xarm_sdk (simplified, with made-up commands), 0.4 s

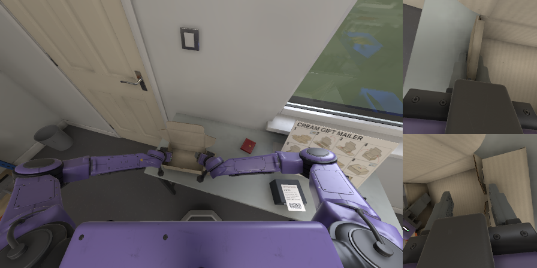R 445 -5 83, 59 28 -76, -15 -88 -45, 60. L 496 201 23, 55 -8 -83, -18 -98 -2, 13. Base. Head 0 55. Camera 121 0 768, 57 0 -82, 0 -100 0
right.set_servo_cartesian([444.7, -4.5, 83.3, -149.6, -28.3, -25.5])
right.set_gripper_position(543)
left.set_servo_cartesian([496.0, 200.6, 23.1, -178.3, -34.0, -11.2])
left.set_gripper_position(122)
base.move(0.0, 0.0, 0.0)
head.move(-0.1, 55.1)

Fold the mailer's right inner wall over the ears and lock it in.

right.set_servo_cartesian([435.4, -35.6, 97.2, -143.8, -18.0, -22.6])
right.set_gripper_position(850)
left.set_servo_cartesian([496.6, 200.4, 20.8, -177.2, -34.7, -11.7])
left.set_gripper_position(81)
